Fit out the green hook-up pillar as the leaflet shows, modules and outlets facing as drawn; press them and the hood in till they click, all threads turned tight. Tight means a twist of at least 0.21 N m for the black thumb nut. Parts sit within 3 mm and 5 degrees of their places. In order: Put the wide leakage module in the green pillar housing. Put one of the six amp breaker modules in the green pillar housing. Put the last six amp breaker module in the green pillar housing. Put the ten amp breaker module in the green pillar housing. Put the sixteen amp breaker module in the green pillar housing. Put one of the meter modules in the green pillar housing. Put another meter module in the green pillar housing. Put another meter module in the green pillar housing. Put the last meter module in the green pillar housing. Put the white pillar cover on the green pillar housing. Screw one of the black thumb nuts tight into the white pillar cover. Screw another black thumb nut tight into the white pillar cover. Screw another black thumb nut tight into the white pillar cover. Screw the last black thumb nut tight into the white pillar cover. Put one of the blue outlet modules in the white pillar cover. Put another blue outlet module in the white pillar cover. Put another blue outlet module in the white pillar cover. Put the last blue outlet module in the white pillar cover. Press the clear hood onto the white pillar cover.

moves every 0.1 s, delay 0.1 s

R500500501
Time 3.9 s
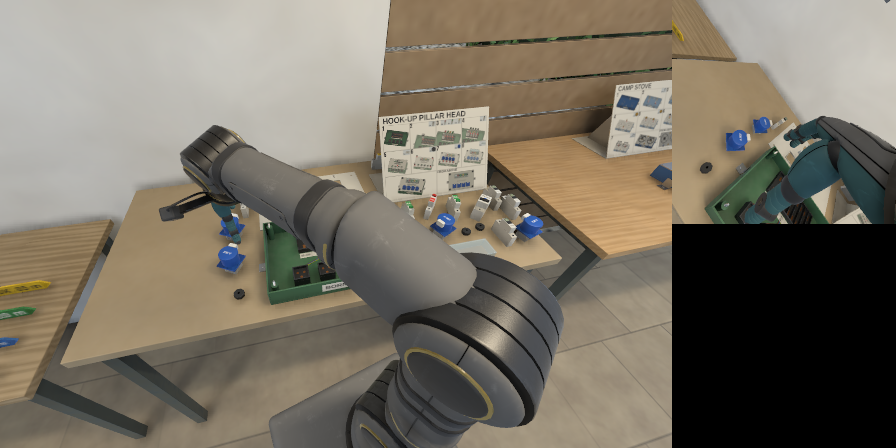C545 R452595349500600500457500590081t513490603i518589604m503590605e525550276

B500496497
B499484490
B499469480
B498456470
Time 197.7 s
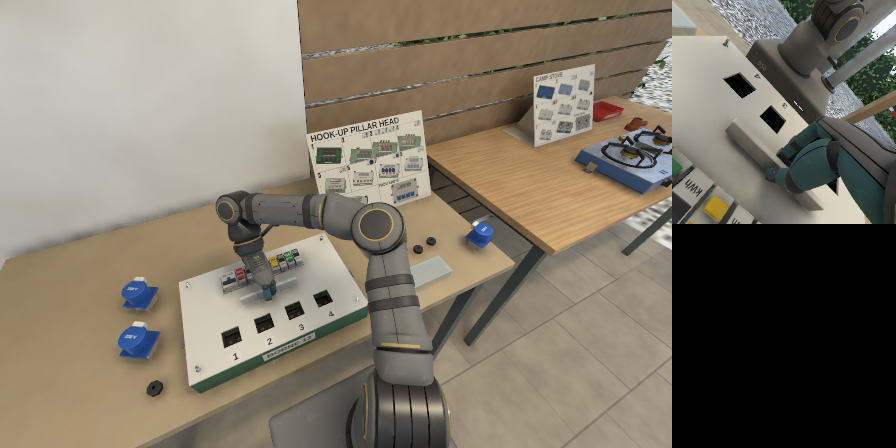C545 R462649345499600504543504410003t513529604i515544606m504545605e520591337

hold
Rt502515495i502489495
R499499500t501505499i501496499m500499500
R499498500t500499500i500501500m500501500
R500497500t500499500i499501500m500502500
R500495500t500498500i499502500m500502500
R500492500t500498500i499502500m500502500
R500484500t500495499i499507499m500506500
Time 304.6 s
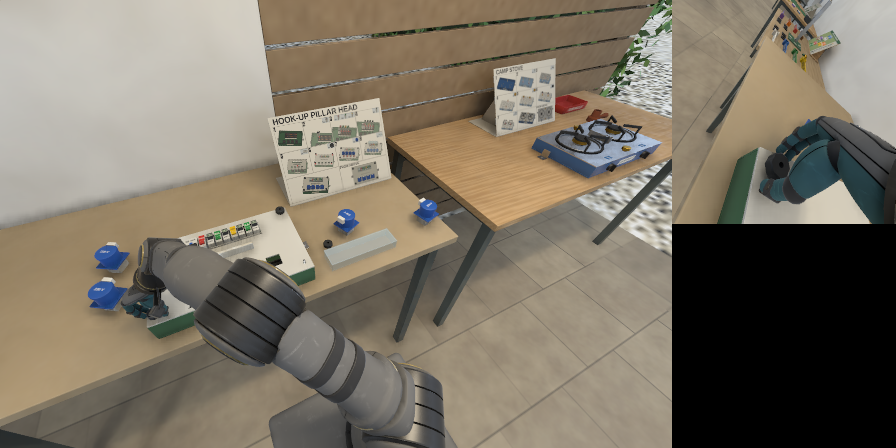C545 R399649330503600503401503490034t513516604i517562606m504563605e480570291

hold
R501499501499498500500
hold
hold
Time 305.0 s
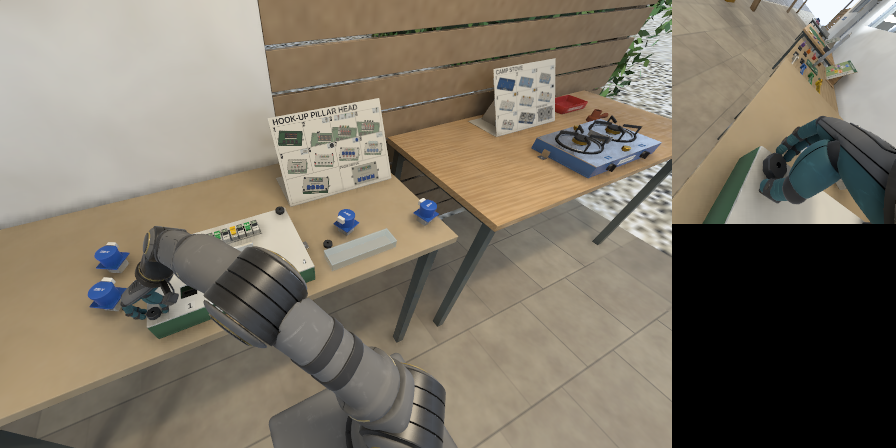C545 R399649331501600503403502475034t513516604i517562606m504563605e480571295

hold
Rt500505500i500494500m500495500
R501499500500501500500
R501499500500502500500i500494500m500495500
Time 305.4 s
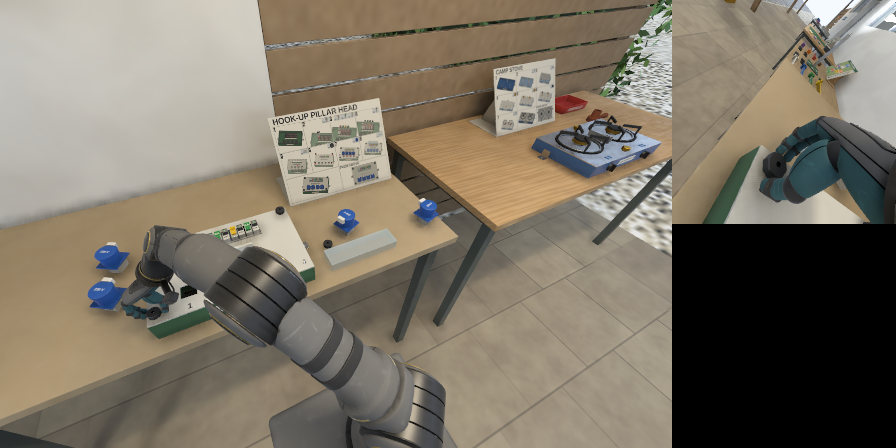C545 R399649331501600502403502475030t513518605i517560606m504561605e480571295

R501499500500504500500t499504500i500496500m500495500
R501499501500508500500t499504500i500499499m500495500
R501500501500514501500t500504500m500495500
R501500501500528501500t500499500m500495500
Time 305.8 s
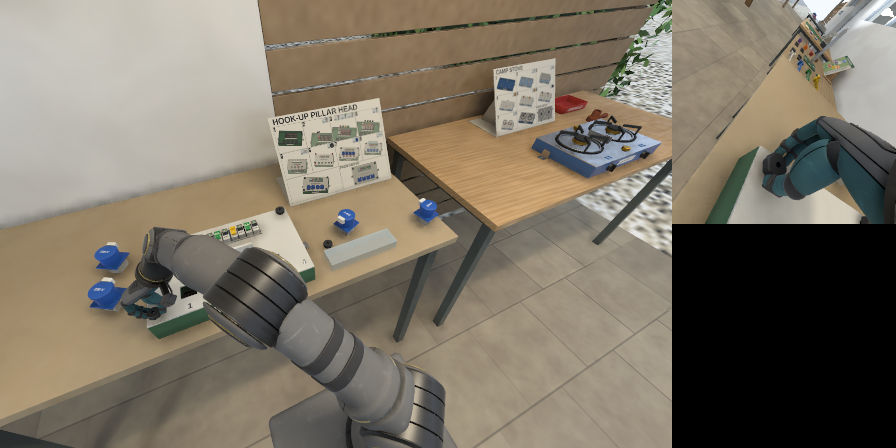C545 R399649331502600502402502480022t513522605i518558606m504555605e480571294

R501500500500542501500t501509498i500491499m500498499
R501500500501552501500t502518495i500486497m500496498e496494453
R502500500501557501500t503523492i499484495m500494496
R501500501501558501500t505524491i499483494m500492496
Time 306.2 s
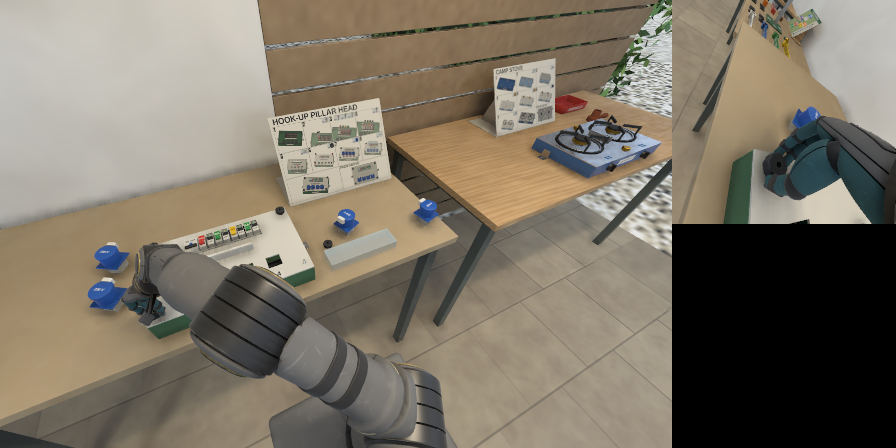C545 R399649331502600501403502524020t511523604i518556606m503554605e481568287

R501500501502559502500t506525490i498481493m500491496
R501498501502559502500e471552428
R500497501503560502500t508525490m501492497
R500497501503560502500
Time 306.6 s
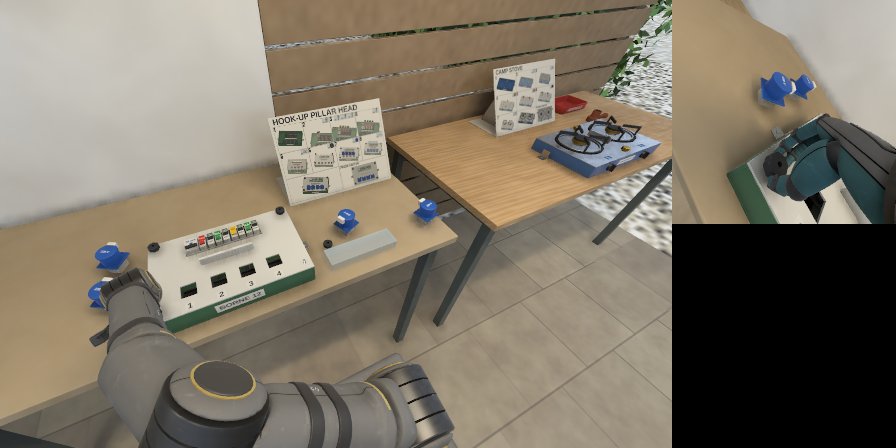C545 R399649331502600500436501577018t508524604i518556605m503553604e474576266

R500498500503558502500
R498498499503548501500t511525490m500498499
R499498499503537500500t515525490m500497499
R500498499502527500500t512523492i500484494m500496499
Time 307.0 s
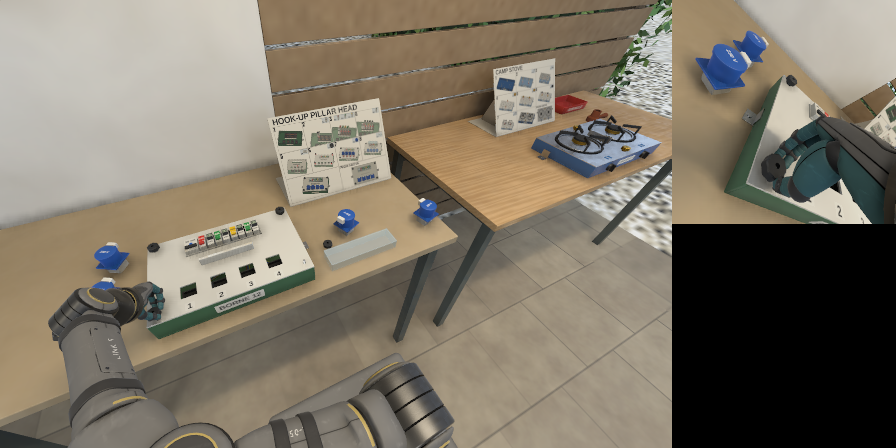C545 R399649331501600501489499599014t502526602i517553605m504551604e467594256

R500498499501523500500
R499498500500521500500
R500498500500520500500
R500498500500519500500
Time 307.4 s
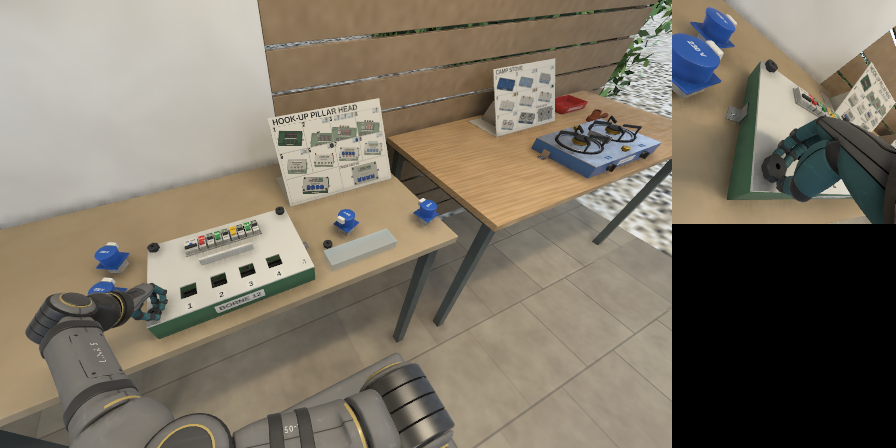C545 R399649331501600503515497599011t499529601i519552605m504552604e464600260

R500498499500518500500
R499498500500517500500
R499498499500517500500
R500498500499517500500
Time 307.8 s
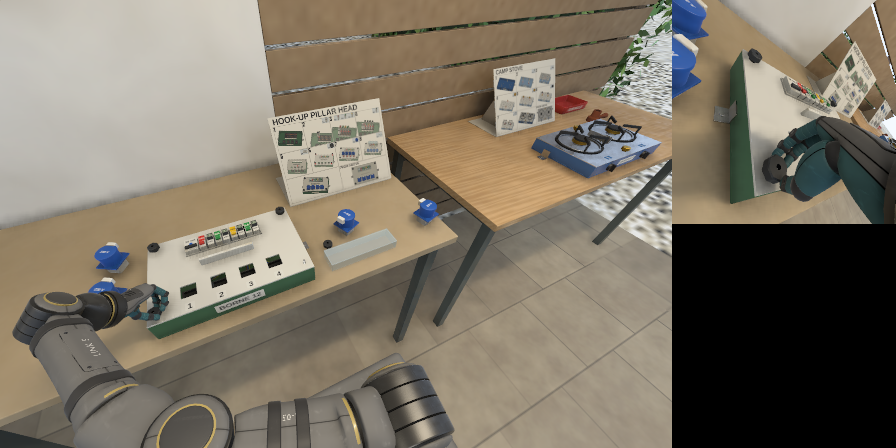C545 R399649331501600503533497594008t497531600i520552605m504552604e462603265

R500498499499516500500
R500498499499516500500
R499498499500513500500t518518494i497484493m500493497
R499498500500509500500t517519494i498482493m500492497
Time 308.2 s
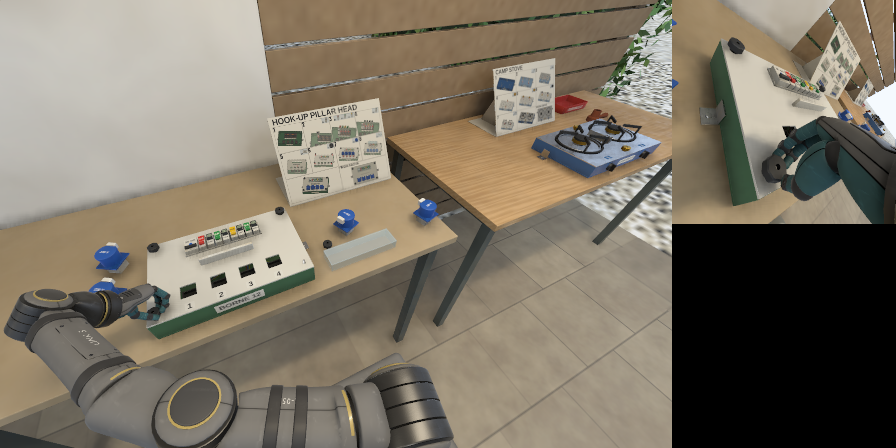C545 R399649331501600503549497587006t497533600i519552605m504550604e460606273

hold
hold
hold
hold
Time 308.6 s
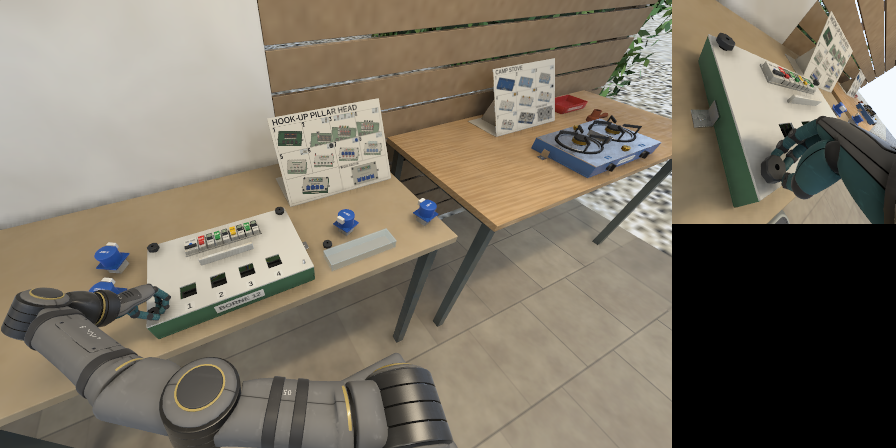C545 R399649331501600504554496584002t497535600i521551605m503549604e459607277

Rt517516495i496482493m501492498
R498499499t513505500i497487496m500495499
R500499500t513500502i497490497m500497499
R501497500t513497503i498492497m500498499
R500495499t513495504i498494498m500499500
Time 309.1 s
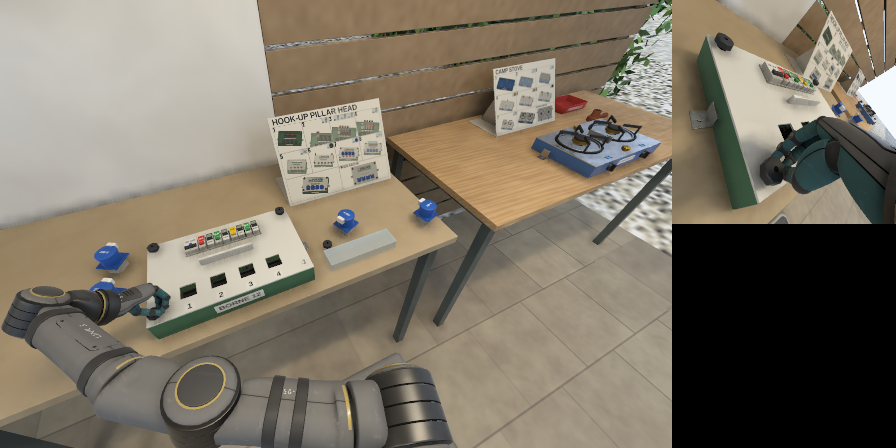C545 R399649332501600503555497584000t500541598i519549605m503547604e459607277

R499491499t512494504i499495498m501500500
R499487499t512493504i500496499
R498486499m500501501
R498490500i500495499m499500500
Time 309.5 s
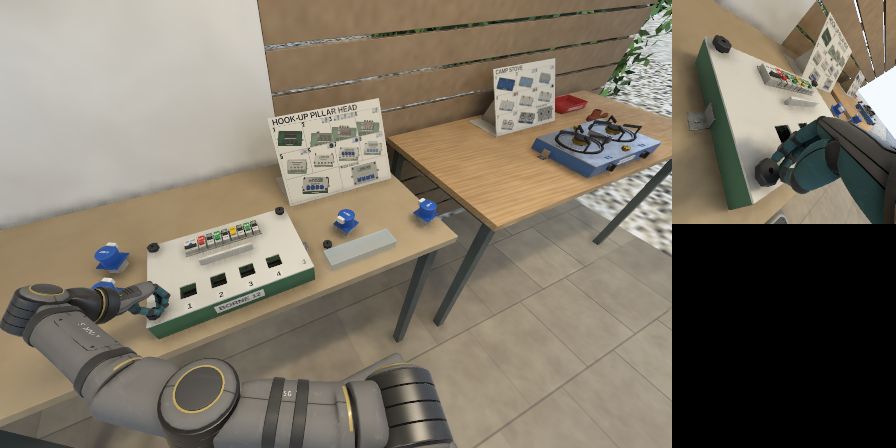C545 R400647331501600503554497584000t502538600i518549605m504547604e460606276

R501495501499500500500i500499500
hold
Rt500501502i500498501m500496501
hold
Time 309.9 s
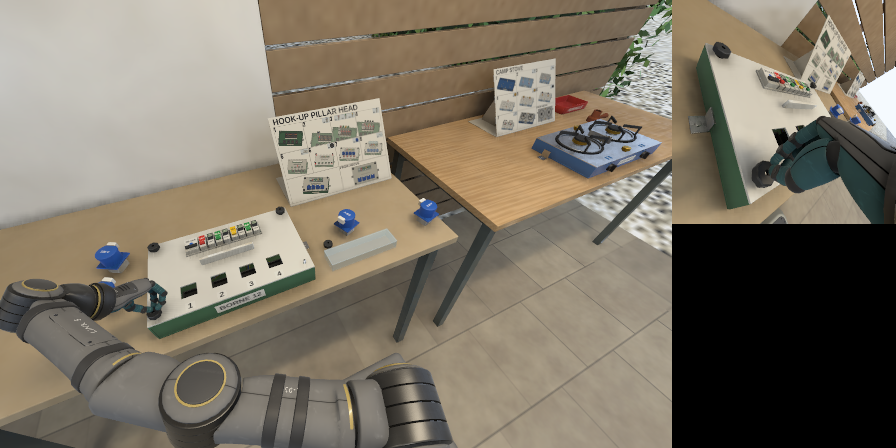C545 R400644331501600503554497584000t513533603i518545605m503547604e460604278

Rt500502501i500497500
R501499501500498500500t500495500i500505500m500506500
R500499501500492500500t500489500i500512500m500512500
R500499500499486500500t500484500i500517500m500517500
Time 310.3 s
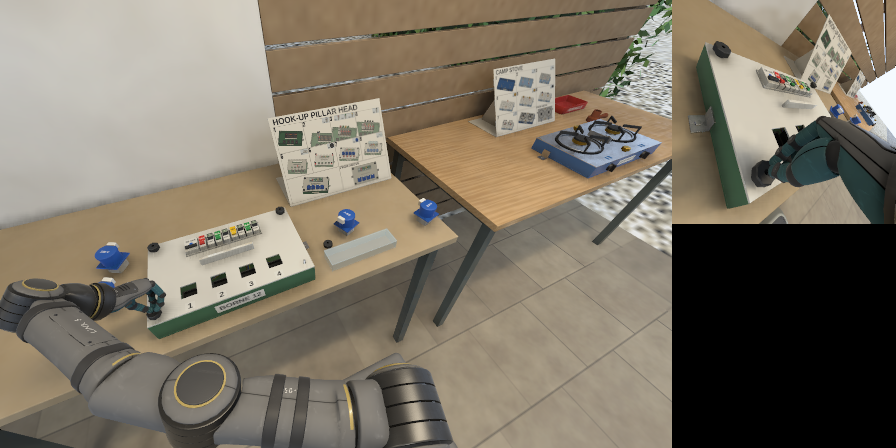C545 R400644331501600502554497584000t513533605i518544605m503544605e460604277

R500499500499481500500t500485500i500516500m500515500
R501499500499479500500
R501500500499479500500
R500500500499479500500
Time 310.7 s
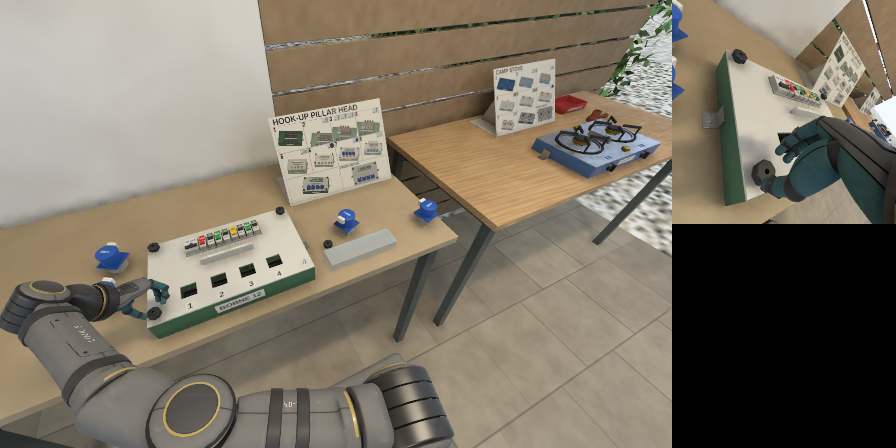C545 R400644331501600501538498592032t513517605i518562606m503562605e461601269

R500500500499479500500
R500499500500478501500
R500499500500478501500
R500499500500480501500
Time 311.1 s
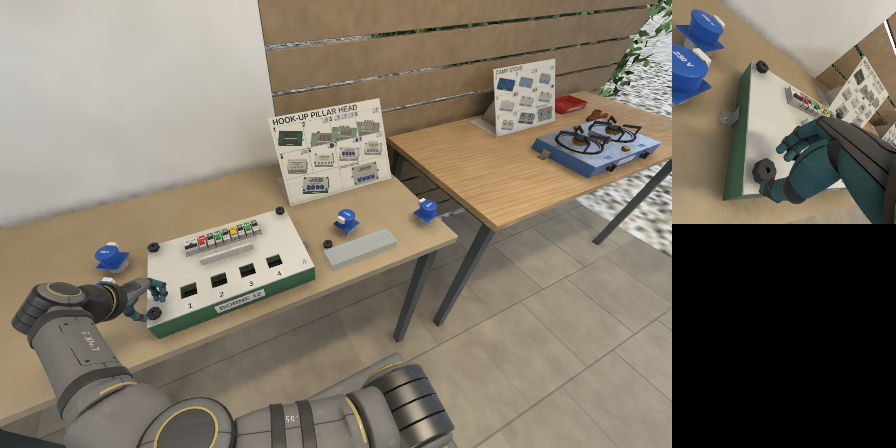C545 R399644331501600500516500599036t513515605i518563606m503563605e464597262

R500500500499487500500
R500501500
hold
R501500501500499500500
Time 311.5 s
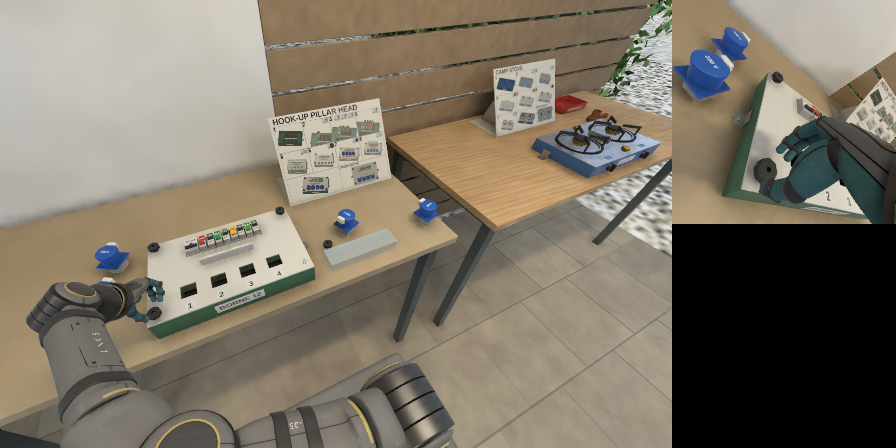C545 R399644331500600500498500600036t513515605i518563606m503563605e466593259

hold
hold
hold
hold
hold
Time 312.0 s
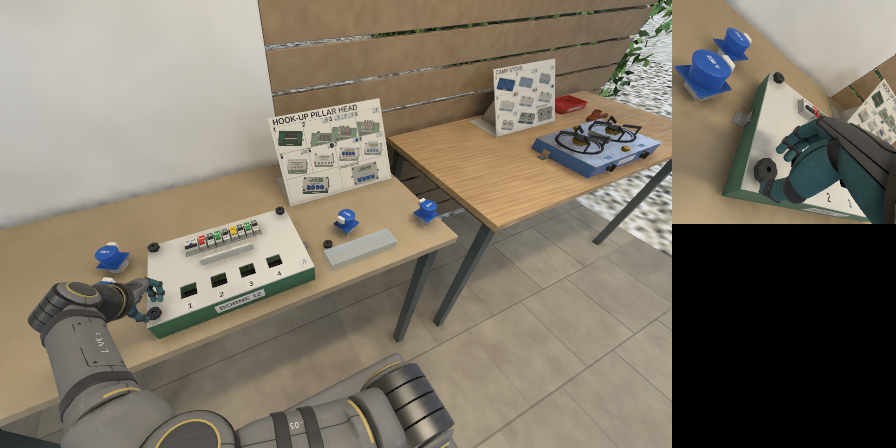C545 R399645331500600500497500600036t513515605i518563606m503563605e466593259

R500500500
R500503500
R500506501
R501511501
R501513501e498509497
hold
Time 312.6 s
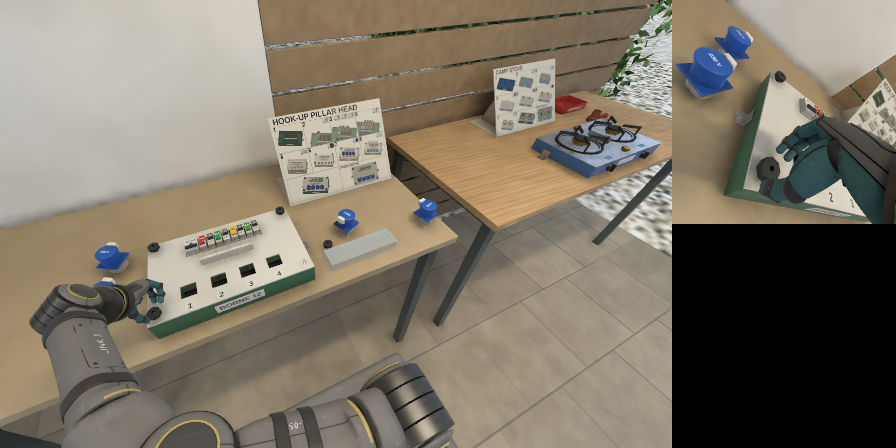C545 R399646331500600500498500600036t513515605i518563606m503563605e466594259

hold
hold
R501500501
hold
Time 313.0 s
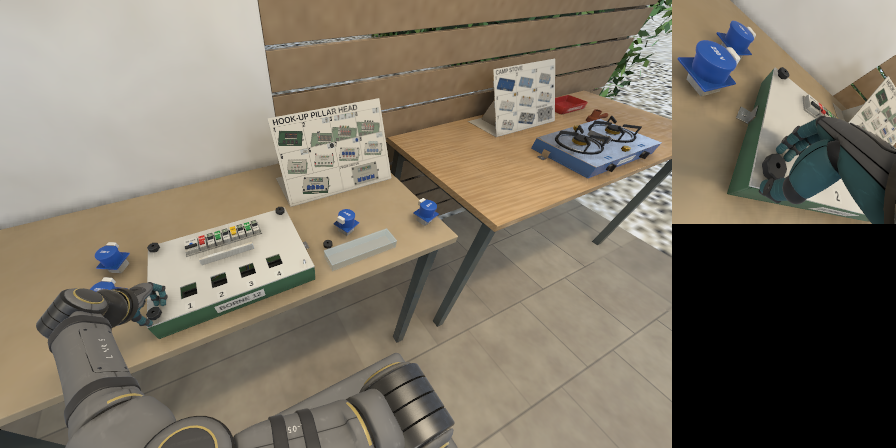C545 R399649331500600500497500600036t513515605i518563606m503563605e465596258

hold
R501499501500478500500t500501500i500499500m500499500
R500499501499456500500
R501500501499439500500
R502502501500432500500
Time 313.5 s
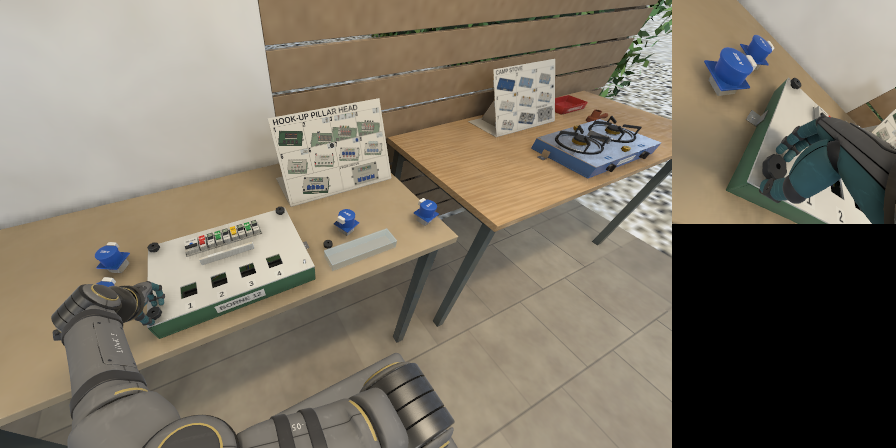C545 R399649331501600499471501596034t513516605i518563605m503563605e468591257

R502502500500430501500
R501499499501429501500
R499496498501428502500e531469581
R498495498501428502500e520491572
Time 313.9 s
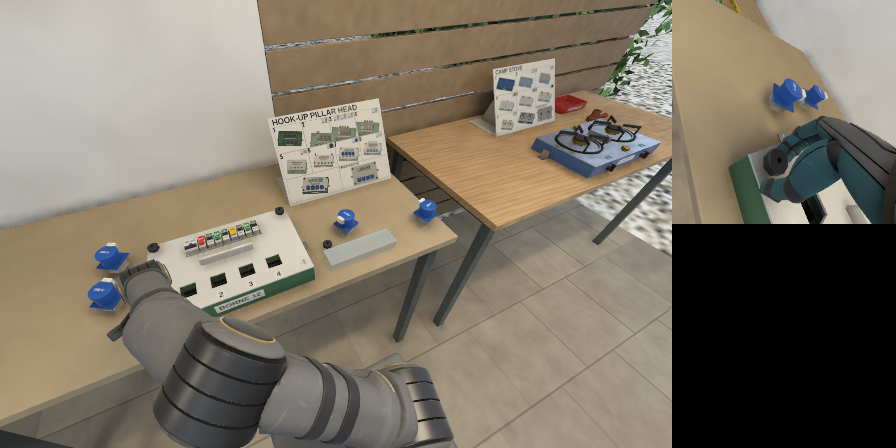C545 R399650331503600499413503550034t513516605i518563605m503562605e477571274

R498495500500427503500m501501500e507509563
R499495501498427503500e495524555
R500496502498427502500
R501498502498431501500
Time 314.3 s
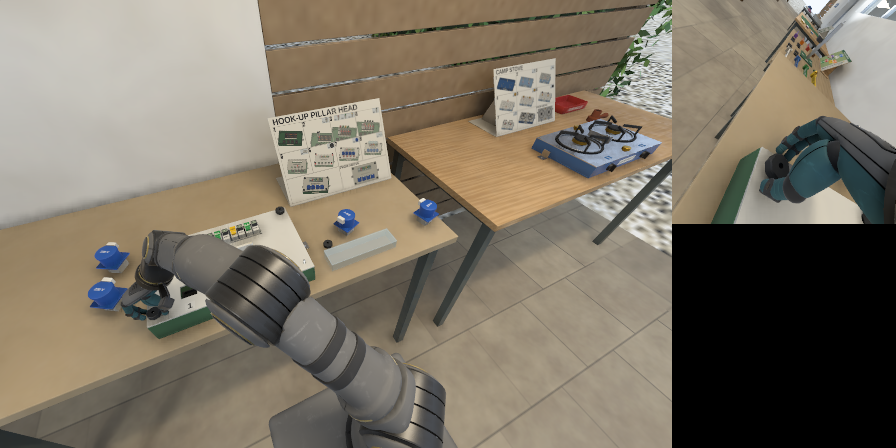C545 R398649330501600501407502464034t513516605i518563605m504563605e480573298

R503499503498450501500
R504500503498471500500m499500500
hold
hold
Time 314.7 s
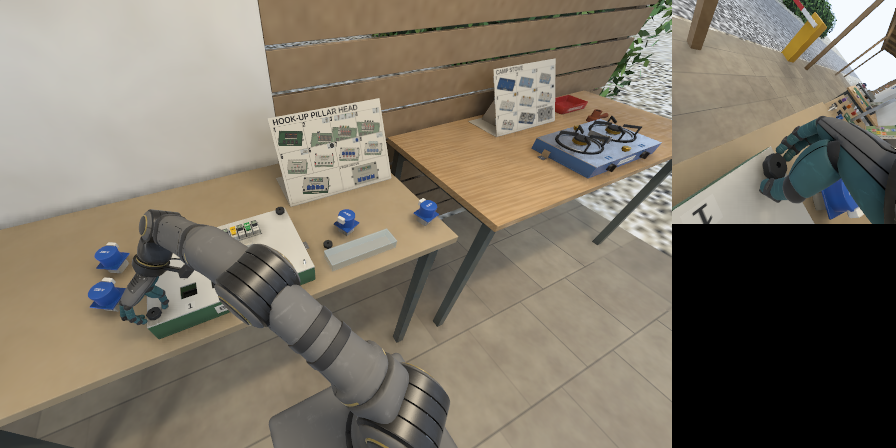C545 R399649331500600501430501429034t513516605i518563605m504563605e476583306

hold
hold
R500499500500501500500t500503500i500497500m500497500
Rt500506500i500495500m500495500
R500499499500502500500i500494500
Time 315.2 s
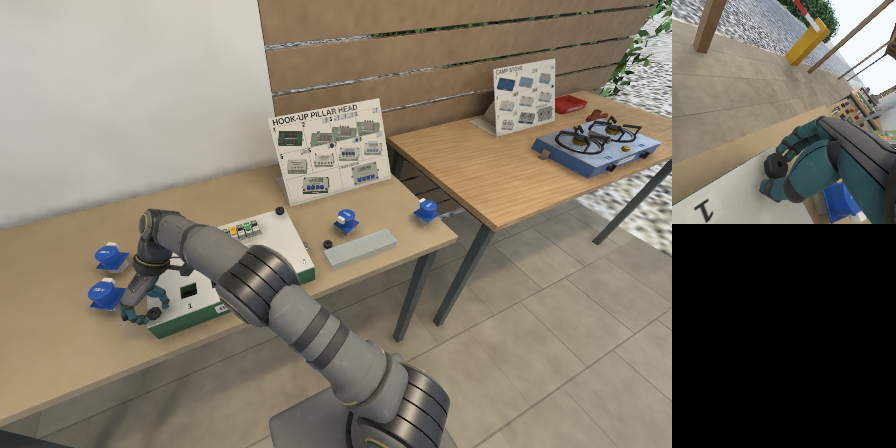C545 R399649331501600500431501427033t513517605i518562605m503563605e476584307

R501499500500504500500t500505500i500494500m500495500
R501499500500508500500i500494500m500495500
R501499500500515500500t500500499i500499500m500495500
R501499500500528500500m500495500
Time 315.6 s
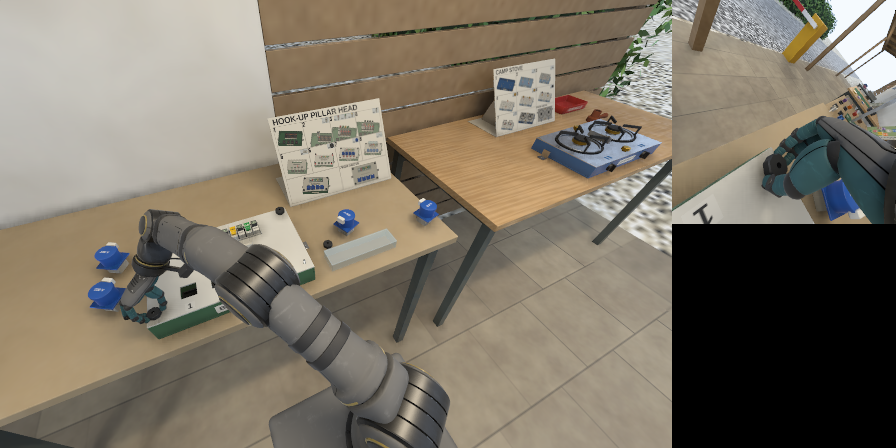C545 R399649331501600500429501430023t513521605i518557606m503556605e476583306

R501500501500542501500t501508498i499494498m500499499
R501499501500552501500t502519495i499487496m501496498
R502499501501557500500t502522494i499485495m501495497
R502499500501558500500t503522493i499485495e508475457
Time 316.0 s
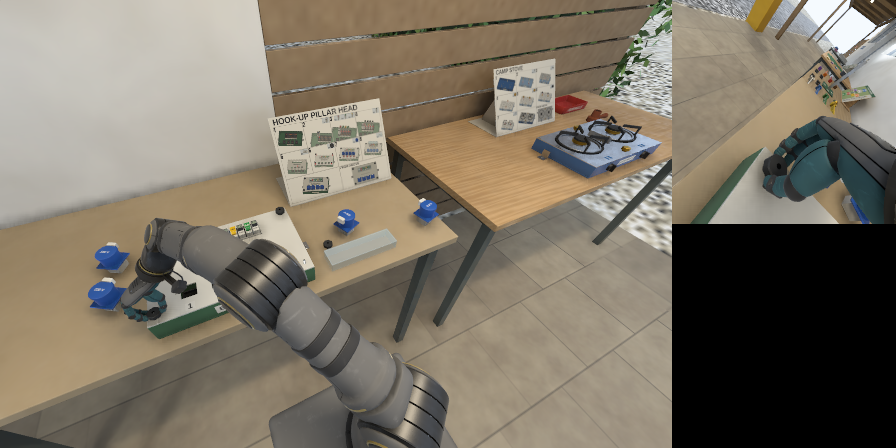C545 R399649330501600500408500462021t512522604i518556605m503555605e480574300

R502500500501559500500t506523492i499484494m500494497
R502500501501559501500t510525491i498483494m500492497
R502500502501559501500t514525491i498483494m500490497
R502500503501559501500t517524491m500489496
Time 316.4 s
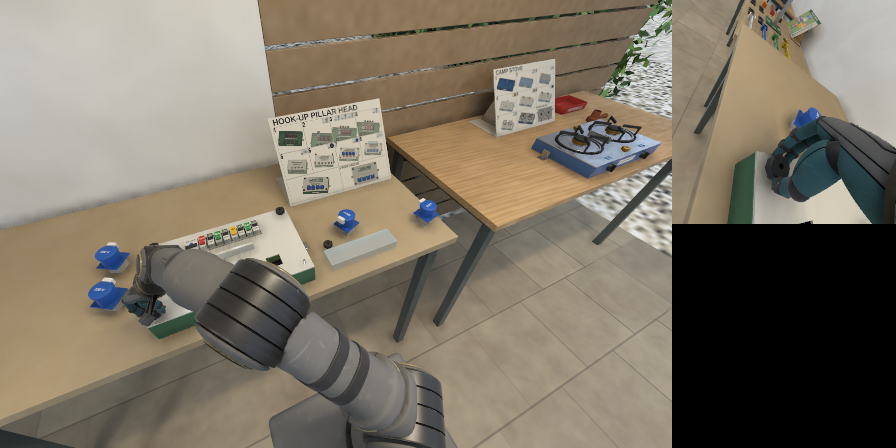C545 R399649330502600500403502524016t503526603i519553605m504556605e482567286

R502499503501558500500t519524491e471541426
R501499501500500500500
Rt521522491i496481492
Ri496479491m500494498
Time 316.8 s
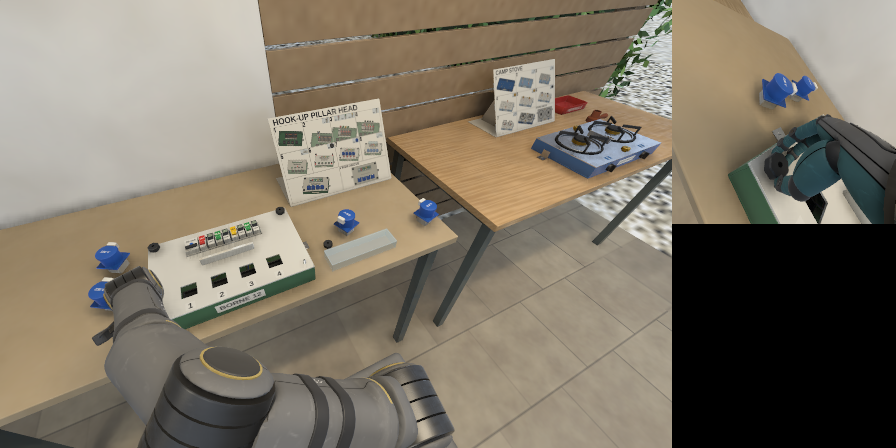C545 R400650332501600498426502567012t505528602i520555606m503551604e477571273

Ri497477491m500497499
hold
Rt513522491i499478491m500499499
Rt506511497i496489497
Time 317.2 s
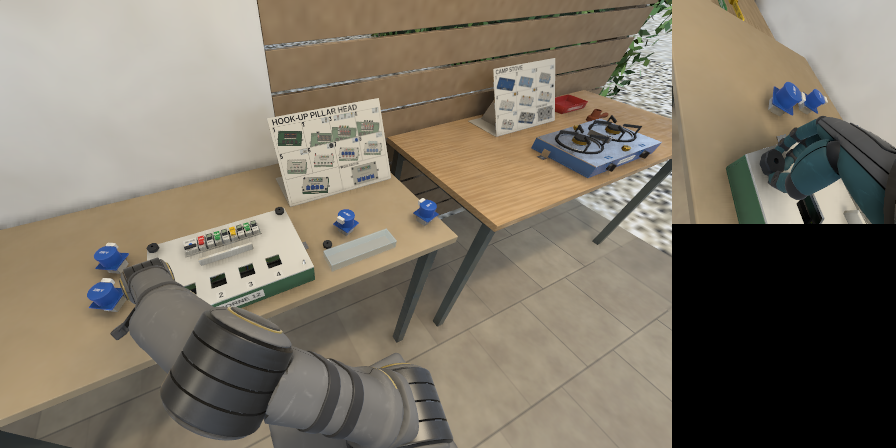C546 R400649331501600499416501555013t511527603i523556606m503549603e479569276

Rt498500500i496500500m500501501
R497499495t499499500i498501500m500502501
R498498496t500499500i499502500m500503501
R498497496t502499500m500503500
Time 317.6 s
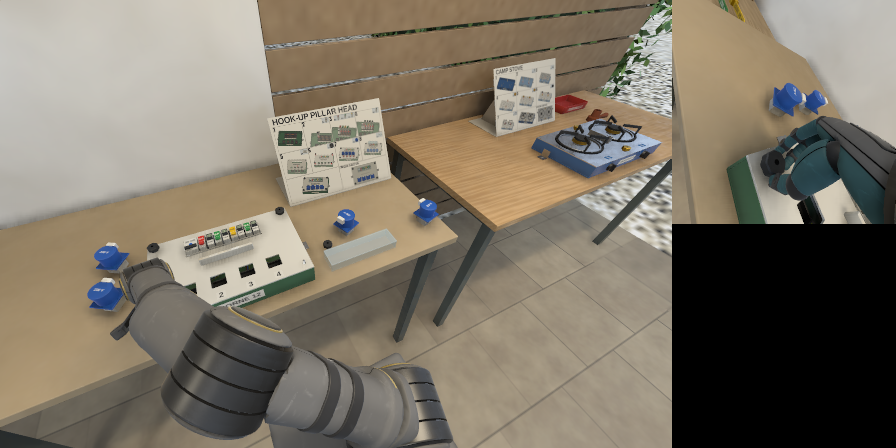C545 R399649331501600499416501554016t507525603i519558606m503550604e479569276

R499494497t502497500i499503500m500503500
R499487498t505490500i499507499m500511500
R499478498t507487500i499508499m501514500
R500478499i500505499m501514500
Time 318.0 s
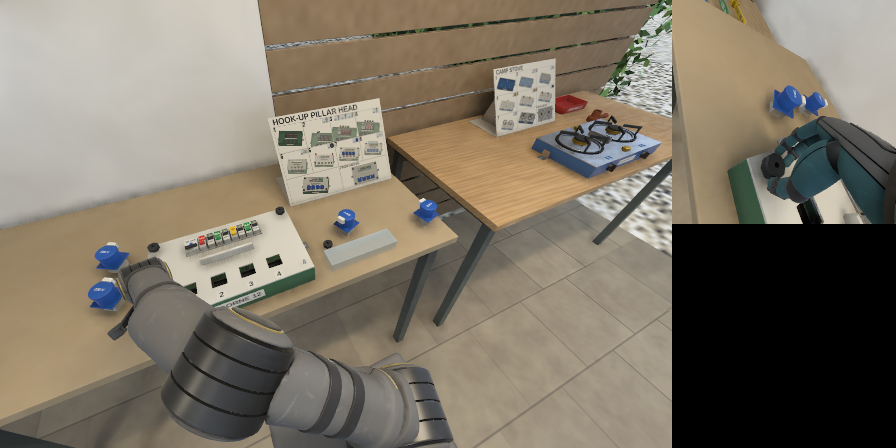C545 R399648331501600499416501554025t508521604i518561606m503556604e479569276

R501484500t502496501m500506501
R501492501m500500501
Ri500499500
Rt500501500
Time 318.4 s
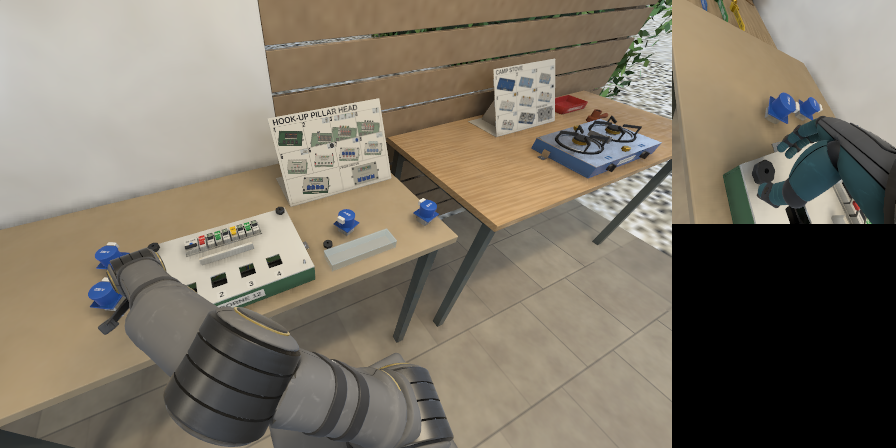C545 R399642330501600499416501554043t513512604i518566605m503568605e481567275

Rt500501500m500499500
Rt500499500i500501500m500501500
R505496503500499500500t500497500i500503500m500503500
R512490508500498500500
R525489517500495500500t500498500
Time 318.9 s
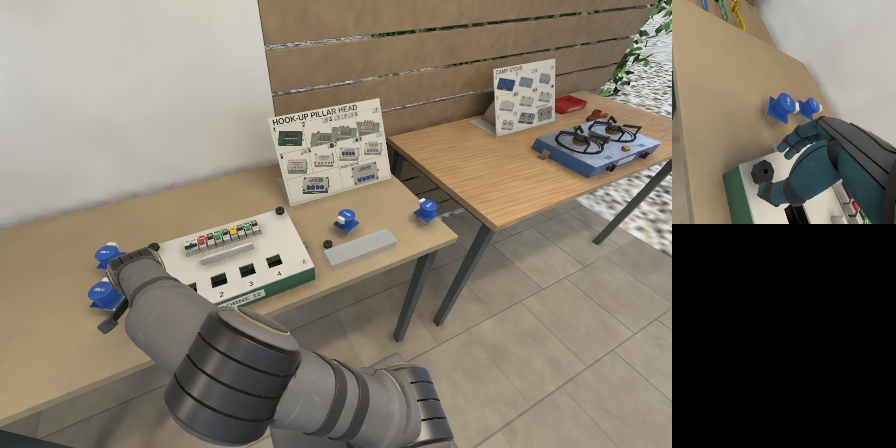C545 R399642330501600499415501553042t513512605i518566605m504567605e481567275

R540491528500492500500
R553496537500489500500
R559498541500488500500
R562498542500488501500
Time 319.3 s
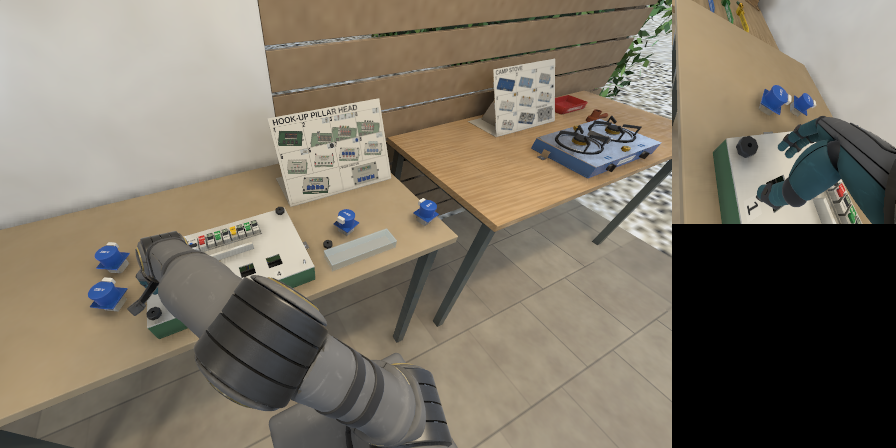C545 R409639338501600499412501547046t513510605i518568605m503569605e488562281

R562499542500488500500e527489525
R563499543500487500500e521494522
R562499543500487500500
R562500543500487500500
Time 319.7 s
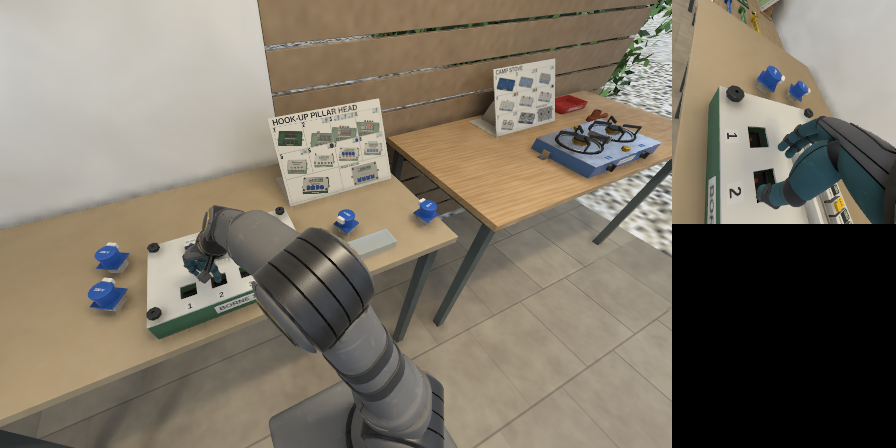C545 R428639351501600499406501535046t513510605i518568605m503569605e497558290

R562499543500487500500
R563499543500487500500
R563500543500487500500
R563500543500488501500
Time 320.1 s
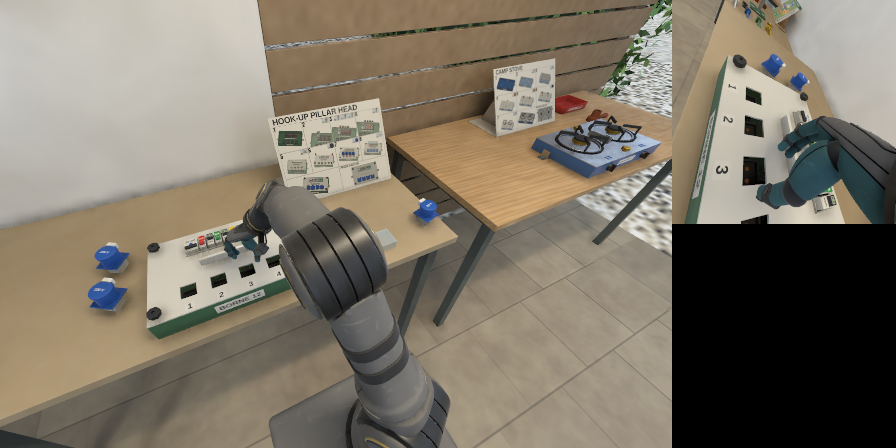C545 R448639365501600499402501521046t513510605i518568605m504569605e501558297

R563500543500488500500
R563500542500488500500e504519537
R563500542500487500500e505523540
R562503542500487500500
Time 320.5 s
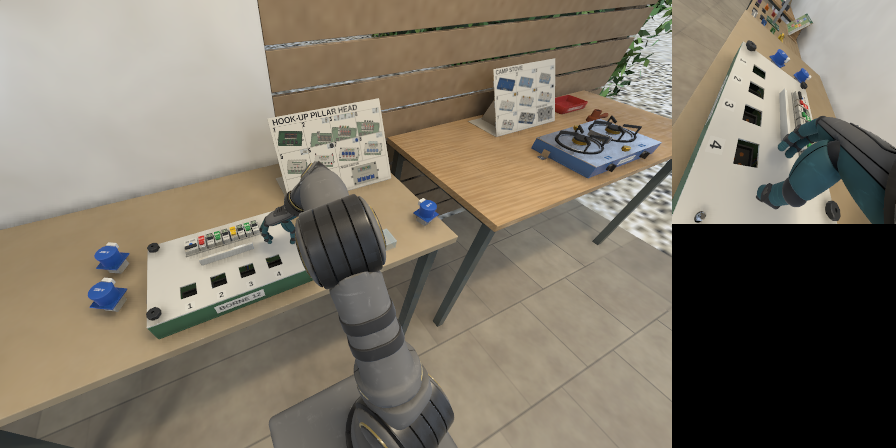C545 R467639378500600500400500508046t513510605i518568605m504569605e503562308

R562507542500488500500
R555520538500489500500
R545535530500490500500
R530544520500492500500
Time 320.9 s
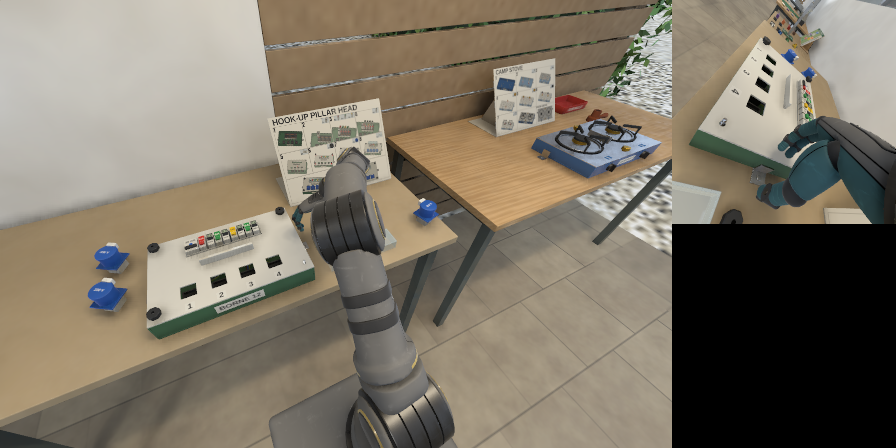C545 R487641392500600500400500494046t513510605i518568605m504569605e506572322

R517545511
R508534505
R503520501
hold
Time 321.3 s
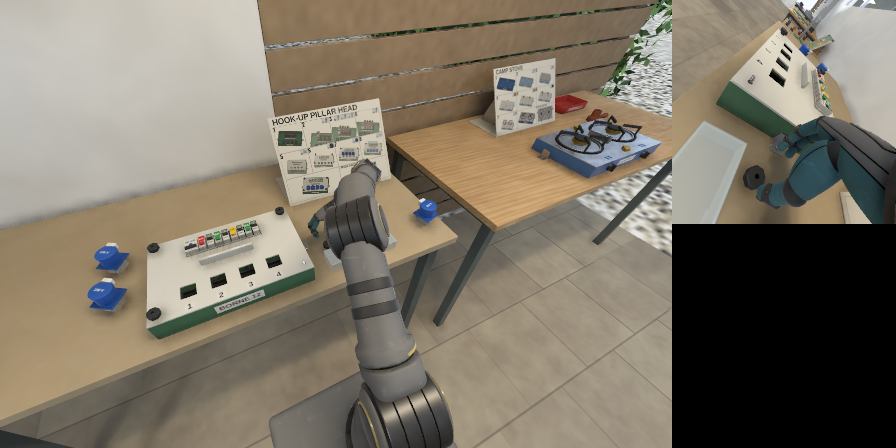C545 R494654397500600499401500487046t513510605i518568605m504569605e509581331

hold
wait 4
R499500500
hold
hold
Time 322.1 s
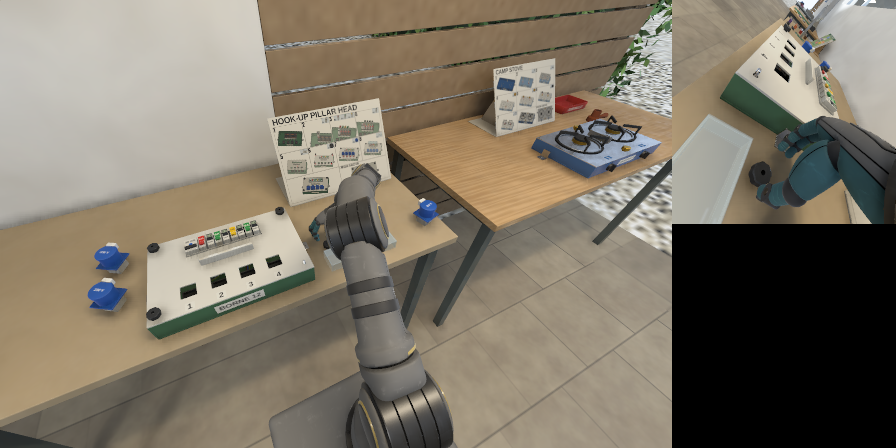C545 R494657397501600500401500487046t513510605i518568605m504569605e509582331

hold
R500502500t500501500i500499500
R501511499500500501500t500505500i500495500m500495500
R501521499
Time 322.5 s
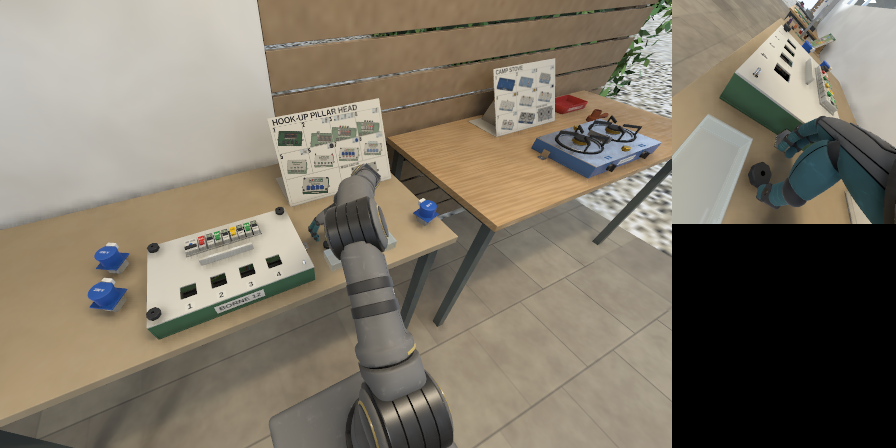C545 R494657397500600500401500487046t513510605i518568605m504569605e509582331

R502525499t500505500i500495500m500495500
R501523499t500504500i500495500m500495500e497510505
R501515500501500500500t500504500i500495500m500495500
Rt500504500i500495500m500495500
